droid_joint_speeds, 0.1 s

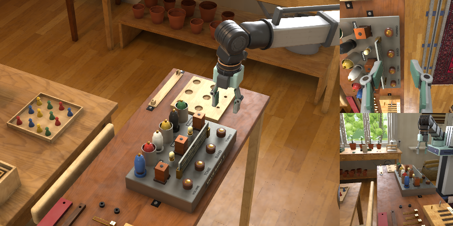R joints -52 101 184 184 0 -100 142, 549 644 216, 0 1 -100, -100 0 0, 53. Torso joints 637. Base. Camera 142 1767 1204, 35 -67 -65, -89 -46 -1

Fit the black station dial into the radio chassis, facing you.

[0.00, 0.00, -0.040, -0.040, 0.00, 0.00, 0.00, 0.17, 0.000, 0.000, 0.000, 0.00]
